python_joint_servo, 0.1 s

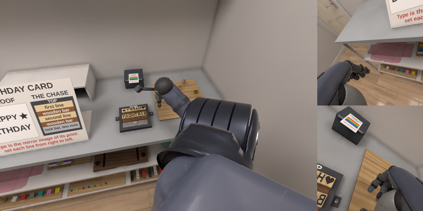R joints -16 27 32 120 9 -89 43, 350 -533 84, 0 1 -100, 51 -86 -1, 21, tips 15 22 124, 15 72 126, 6 43 74, -10 41 66, -21 39 60. L joints 57 46 -70 95 38 -62 54, 611 228 99, 0 0 -100, -100 0 0, 96, tips 15 12 123, 21 -106 124, 4 -106 125, -13 -107 122, -28 -104 102. Torso joints 795. Base. Head -60 48. Camera 89 -68 654, 33 -58 -75, -87 -50 0
right.servo_j([-0.287, 0.470, 0.559, 2.102, 0.151, -1.550, 0.743])
right.gripper.move(0.021)
right.move_thumb(0.015, 0.022, 0.124)
right.move_index(0.015, 0.072, 0.126)
right.move_middle(0.006, 0.043, 0.074)
right.move_ring(-0.010, 0.041, 0.066)
right.move_little(-0.021, 0.039, 0.060)
left.servo_j([0.996, 0.807, -1.229, 1.659, 0.671, -1.088, 0.936])
left.gripper.move(0.096)
left.move_thumb(0.015, 0.012, 0.123)
left.move_index(0.021, -0.106, 0.124)
left.move_middle(0.004, -0.106, 0.125)
left.move_ring(-0.013, -0.107, 0.122)
left.move_little(-0.028, -0.104, 0.102)
torso.move(0.795)
base.move(0.000, 0.000, 0.000)
head.move(-1.053, 0.842)

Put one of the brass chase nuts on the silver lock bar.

right.servo_j([-0.322, 0.488, 0.671, 2.018, 0.206, -1.485, 0.699])
right.move_index(0.015, 0.072, 0.125)
left.servo_j([0.996, 0.807, -1.229, 1.659, 0.671, -1.088, 0.937])
head.move(-1.051, 0.842)
